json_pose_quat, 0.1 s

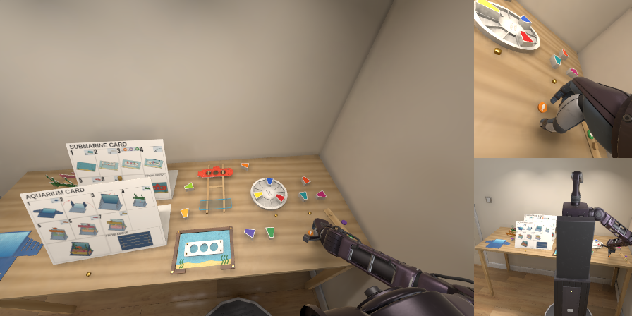R 336 -386 36, 0 0 -100, 87 -48 0, 21, tips 13 16 105, 13 63 105, 6 37 62, -9 34 55, -18 33 50. Base. Camera 129 -20 764, 68 -14 -71, -21 -98 0
{"arm": {"position": [0.336, -0.386, 0.036], "rotation": [0.001, -0.862, -0.508, 0.000], "gripper": 0.021, "thumb": [0.013, 0.016, 0.105], "index": [0.013, 0.063, 0.105], "middle": [0.006, 0.037, 0.062], "ring": [-0.009, 0.034, 0.055], "little": [-0.018, 0.033, 0.050]}, "base": [0.000, 0.000, 0.000]}

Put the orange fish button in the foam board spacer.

{"arm": {"rotation": [0.001, -0.862, -0.507, 0.000], "gripper": 0.025, "thumb": [0.013, 0.012, 0.105], "index": [0.013, 0.067, 0.106], "middle": [0.006, 0.037, 0.063], "little": [-0.018, 0.033, 0.051]}}
